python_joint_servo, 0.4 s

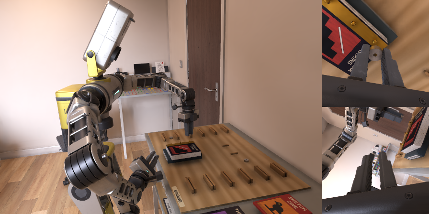R joints 59 68 -127 118 -137 -56 -129, 270 -113 148, 32 93 19, 57 -3 -82, 13. L joints 83 46 -93 106 -97 83 15, 430 183 124, 1 0 -100, 71 70 0, 20. Torso joints 465. Base. Camera 372 -983 604, -7 96 -27, 100 6 -5
right.servo_j([1.038, 1.190, -2.211, 2.052, -2.394, -0.973, -2.252])
right.gripper.move(0.013)
left.servo_j([1.445, 0.800, -1.628, 1.843, -1.700, 1.446, 0.264])
left.gripper.move(0.020)
torso.move(0.465)
base.move(0.000, 0.000, 0.000)

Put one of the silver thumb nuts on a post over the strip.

left.servo_j([1.394, 0.791, -1.652, 1.822, -1.749, 1.397, 0.261])
left.gripper.move(0.000)
